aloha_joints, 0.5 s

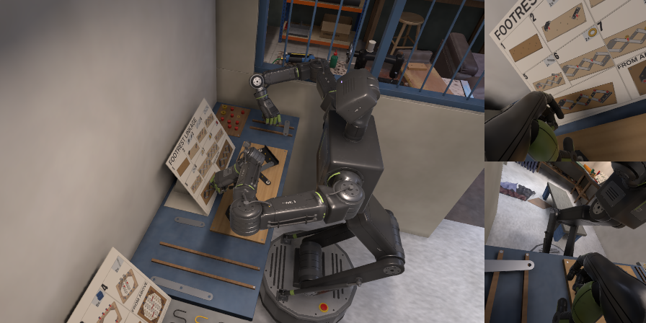R joints 102 79 -111 100 122 -100 -120, 306 -395 890, -1 0 -100, -77 64 0, 19, tips 16 23 106, 17 71 108, 7 44 74, -10 41 66, -22 39 60. L joints 92 26 -100 118 51 -90 105, 451 53 888, 0 0 -100, -98 -17 0, 20, tips 16 -22 107, 17 -71 108, 6 -43 74, -9 -40 66, -22 -40 59. Torso joints 368. Base. Camera 293 920 1950, 7 -70 -71, -99 -15 4
[1.600, 0.453, -1.749, 2.054, 0.887, -1.567, 1.829, 0.21, 0.016, -0.022, 0.107, 0.017, -0.071, 0.108, 0.006, -0.043, 0.074, -0.009, -0.040, 0.066, -0.022, -0.040, 0.059, 1.776, 1.383, -1.935, 1.738, 2.134, -1.745, -2.102, 0.20, 0.016, 0.023, 0.106, 0.017, 0.071, 0.108, 0.007, 0.044, 0.074, -0.010, 0.041, 0.066, -0.022, 0.039, 0.060, 0.368, 0.000, 0.000, 0.000]

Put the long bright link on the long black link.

[1.600, 0.458, -1.749, 2.057, 0.886, -1.565, 1.829, 0.21, 0.017, -0.023, 0.107, 0.016, -0.071, 0.107, 0.006, -0.043, 0.074, -0.009, -0.040, 0.066, -0.022, -0.040, 0.059, 1.777, 1.381, -1.935, 1.742, 2.134, -1.744, -2.096, 0.20, 0.016, 0.023, 0.106, 0.017, 0.071, 0.108, 0.007, 0.044, 0.074, -0.010, 0.041, 0.066, -0.022, 0.039, 0.060, 0.368, 0.000, 0.026, 0.165]
